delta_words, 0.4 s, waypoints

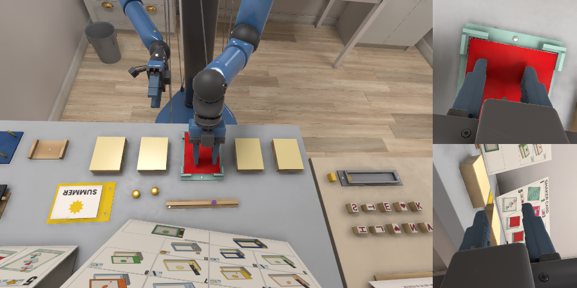R -143 531 442, 5 0 -100, -1 -100 0, 40. L 24 564 259, 1 91 -41, -100 -1 -5, 42. Base. Camera 1459, 9 87 48, 99 -10 0

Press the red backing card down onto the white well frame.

R up 1 away 1 tipaway 0 L right 8 down 15 away 6 tipaway 0 B499500500
